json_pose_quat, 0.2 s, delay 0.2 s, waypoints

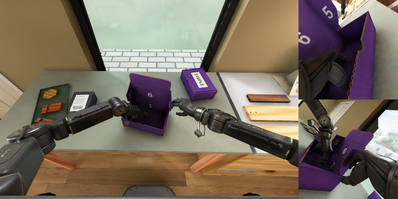R 475 -129 986, 39 41 -82, 56 60 57, 29, tips 13 18 105, 17 58 105, 3 61 105, -10 61 102, -23 63 91. L 490 53 874, 2 -1 -100, -48 88 -2, 70, tips 12 3 104, 17 -81 105, 3 -80 105, -11 -81 102, -24 -81 89. Base. Head 0 52. Camera 124 -1 1519, 62 0 -79, 0 -100 0
{"right": {"position": [0.475, -0.129, 0.986], "rotation": [0.110, 0.352, 0.888, 0.275], "gripper": 0.029, "thumb": [0.013, 0.018, 0.105], "index": [0.017, 0.058, 0.105], "middle": [0.003, 0.061, 0.105], "ring": [-0.010, 0.061, 0.102], "little": [-0.023, 0.063, 0.091]}, "left": {"position": [0.490, 0.053, 0.874], "rotation": [0.007, -0.247, 0.969, -0.008], "gripper": 0.070, "thumb": [0.012, 0.003, 0.104], "index": [0.017, -0.081, 0.105], "middle": [0.003, -0.080, 0.105], "ring": [-0.011, -0.081, 0.102], "little": [-0.024, -0.081, 0.089]}, "base": [0.000, 0.000, 0.000], "head": [0.001, 0.908]}

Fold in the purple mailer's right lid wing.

{"right": {"position": [0.489, -0.086, 0.990], "rotation": [0.167, 0.517, 0.798, 0.261], "gripper": 0.031, "thumb": [0.013, 0.018, 0.104], "index": [0.018, 0.063, 0.106]}, "left": {"position": [0.489, 0.054, 0.863], "rotation": [0.001, -0.253, 0.967, 0.000], "thumb": [0.014, -0.003, 0.105], "index": [0.018, -0.081, 0.106], "middle": [0.003, -0.090, 0.106], "ring": [-0.011, -0.080, 0.102], "little": [-0.023, -0.082, 0.090]}}
